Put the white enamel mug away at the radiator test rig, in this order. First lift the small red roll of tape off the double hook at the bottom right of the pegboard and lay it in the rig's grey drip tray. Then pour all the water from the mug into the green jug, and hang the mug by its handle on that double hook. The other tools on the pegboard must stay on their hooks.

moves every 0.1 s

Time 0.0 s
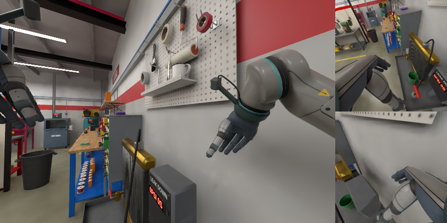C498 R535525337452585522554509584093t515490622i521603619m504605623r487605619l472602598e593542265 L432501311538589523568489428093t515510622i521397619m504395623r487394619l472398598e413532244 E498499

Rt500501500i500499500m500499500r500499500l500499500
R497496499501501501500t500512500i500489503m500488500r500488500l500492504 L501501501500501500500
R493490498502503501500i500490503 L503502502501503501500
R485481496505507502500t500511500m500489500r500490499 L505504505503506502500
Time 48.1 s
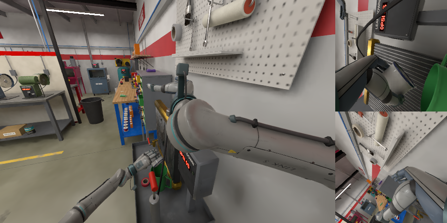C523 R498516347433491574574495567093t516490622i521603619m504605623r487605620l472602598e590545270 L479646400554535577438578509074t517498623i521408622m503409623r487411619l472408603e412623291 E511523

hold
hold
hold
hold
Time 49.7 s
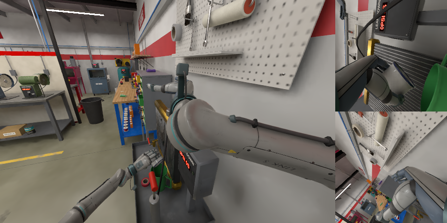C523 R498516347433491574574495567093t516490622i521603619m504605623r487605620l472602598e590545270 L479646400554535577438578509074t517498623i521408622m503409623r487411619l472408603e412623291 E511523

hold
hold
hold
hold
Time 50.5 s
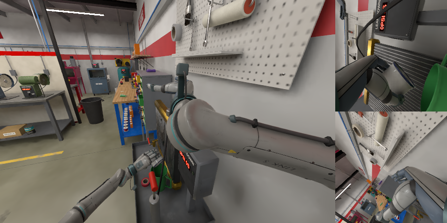C523 R498516347433491574574495567093t516490622i522603619m504605623r487605620l472602598e590545270 L479646400554535577438578509074t517498623i521408622m503409623r487411619l472408603e412623291 E511523

hold
hold
hold
hold
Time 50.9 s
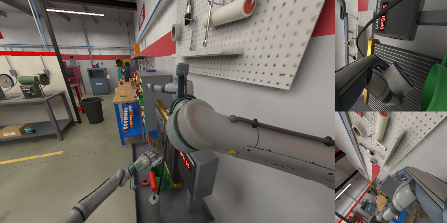C523 R498516347433491574574495567093t516490622i522603619m504605623r487605620l472602598e590545270 L479646400554535577438578509074t517498623i521408622m503409623r487411619l472408603e412623291 E511523

hold
hold
hold
hold
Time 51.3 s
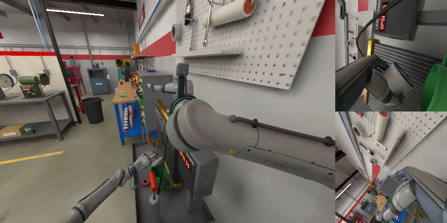C523 R498516347433491574574495567093t516490622i521603619m504605623r487605620l472602598e590545270 L479646400554535577438578509074t517498623i521408622m503409623r487411619l472408603e412623291 E511523

hold
hold
hold
hold
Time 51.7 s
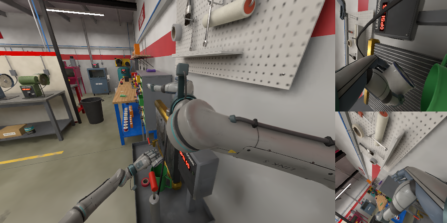C523 R498516347433491574574495567093t516490622i522603619m504605623r487605620l472602598e590545270 L479646400554535577438578509074t517498623i521408622m503409623r487411619l472408603e412623291 E511523

R502506500501501500500 L498495502498500498500
R505513501503502501500 L496490505495500496500
R510522502505504501500 L493484509491501493500
R514530503507506501500 L491480511487502490500
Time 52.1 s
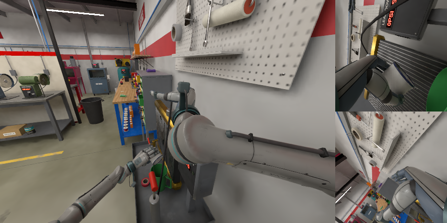C523 R501523348436487576577492563093t516490622i522603619m504605623r487605620l472602598e591546270 L477641403558538573444583501074t517498623i521408622m503409623r487411619l472408603e412621292 E511523

R516536504509507502500 L490474512486503487500t499460492r501506500
R515537503509507502500 L489471511487503486500
R515538503509508502500e500510507 L489465510489502485500
R515537503509508502500 L489459508490502485500
